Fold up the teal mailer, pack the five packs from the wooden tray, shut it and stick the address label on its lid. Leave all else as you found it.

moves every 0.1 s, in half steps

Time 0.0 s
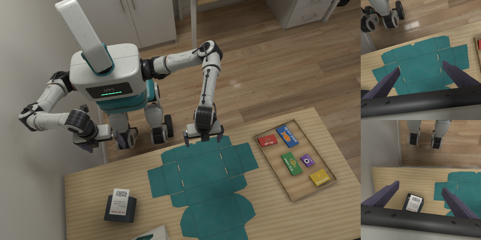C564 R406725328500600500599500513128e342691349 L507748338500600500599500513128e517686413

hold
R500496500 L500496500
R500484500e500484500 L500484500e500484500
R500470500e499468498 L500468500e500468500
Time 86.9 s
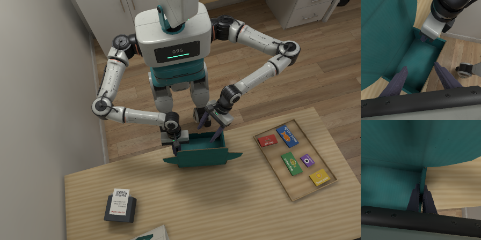C564 R476787334502594467400501495008e401713368 L513761353463588470436500577080e599695417

R497470499 L600488489506464493500
R499454498 L598488488505462496500
R500456500 L596488488505464496500
R500472500 L595488486503464497500
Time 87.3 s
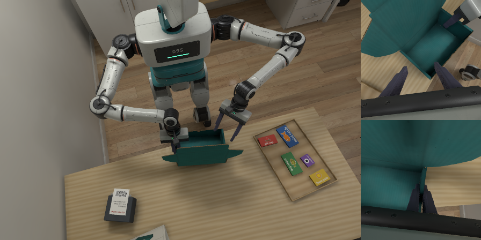C564 R475779334502594466400500494008e400709368 L535758351475590465418499557080e606693427

L594488485501462496500
L591490486497464497500
L583490489493466498500e517494541
L576490491487466498500e520500548
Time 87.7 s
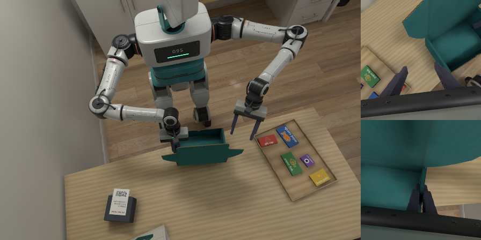C564 R475778334502594466400500494008e400708368 L555756348486590458406501533080e610693436

L569490492482468498500e517506547
R500500500 L567492492480468499500
L566492493480468499500
L564492494480470499500
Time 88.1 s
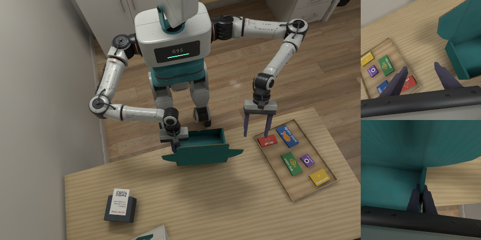C564 R475778334502594466400500494008e400708368 L569754347499583444400505508080e613695446

L565492491478470499500
L565492491478468499500
L566492493480468499500
L566492493480470499500
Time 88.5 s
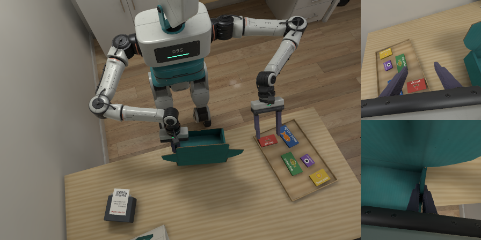C564 R475778334502594466400500494008e400708368 L584752345514573433401504484080e614698453

L566492493481470501500
L566492493481468501500
L564492494480470499500
L539496496489482498500
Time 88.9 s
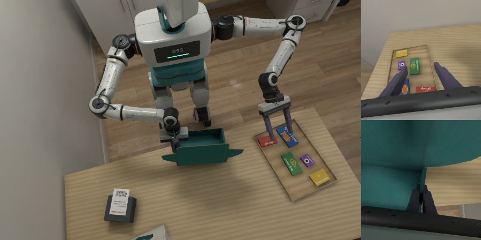C564 R475778334502594466400500494008e400708368 L598750343530563428408500462080e615700457

L515498499496494499500
hold
hold
B501500501
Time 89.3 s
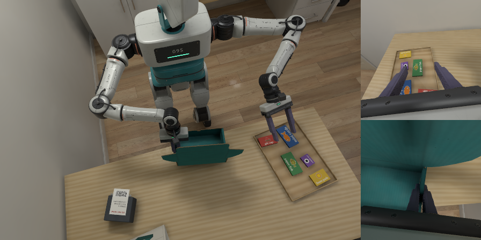C564 R475778334502594466400500494008e400708368 L600750343532561428409500459080e615700457

B509500511
B523501526
R503502497 B533501538
L503506497 B533501537
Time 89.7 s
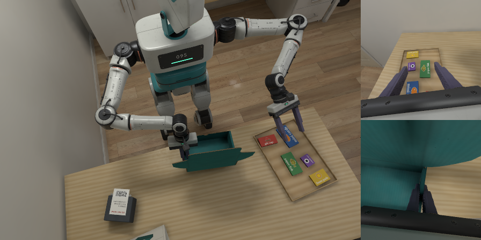C564 R489779324505594466401500486008e408708355 L612750344538562431412500452080e617700458

B521500524
B511500504
R497496503 L497494503 B515500485
B530499471
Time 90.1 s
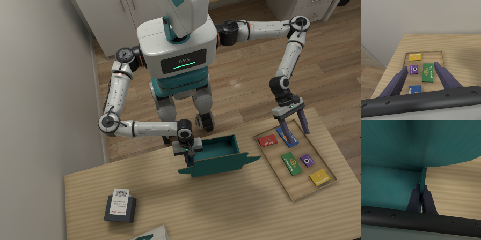C564 R490777317505594465401500486008e413708345 L613749337538561430412500452080e619700454

L498506490 B544499462
R499504496 B549499459
R498500501 L499500498 B544499463
B532499473
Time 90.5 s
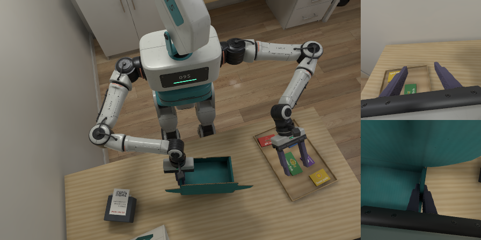C564 R479779297501594466400500498008e405708335 L604750302530562427407500462080e623700418

B515499487
R503496503 L502496506
L503496508
hold
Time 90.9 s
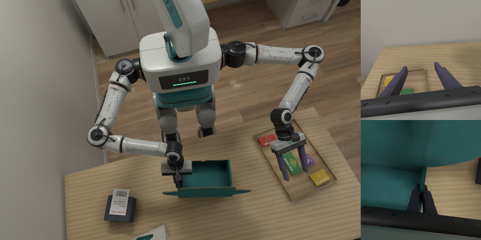C564 R478778296500594466400500499008e404708333 L602750299529561426407500463080e623700412

hold
hold
hold
R542502510500496500500 L512518538510498503497
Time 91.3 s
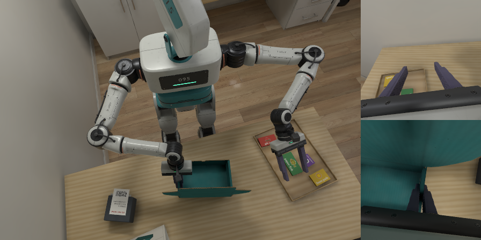C564 R478778296500594466400500499008e404708333 L602750300529562427407500464080e623700412

R582504519500494500500 L522536577520498508500
R601504525500492500500 L530542593523498511500
R600504523499492498500 L527542592523498511500
R597506522499492498500 L525542591523498511500
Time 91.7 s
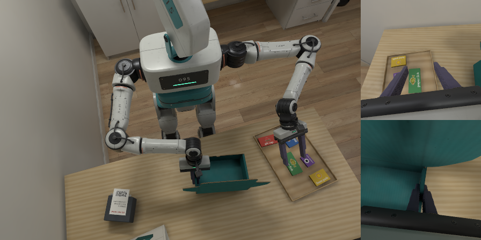C564 R500779301502594466400499493008e422710330 L608759320525575439408499462077e623701427

R597506522499492498500 L527544590523496511500
R597506522499492498500 L527544592524496508500
R590510520499492496500 L527542592524498508500
R561530514499494496500 L527542590523498511500e483504559
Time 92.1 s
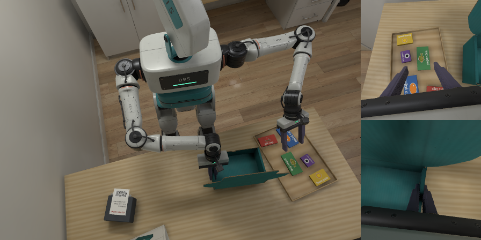C564 R520782305504594466401500488008e441712331 L614769340520586453408500460077e621701442

R526546507 L527542590523496511500e482506556
R507536502 L527542590524496508500e484504549
L525538585522498509500
R500506500 L516526554515498505500
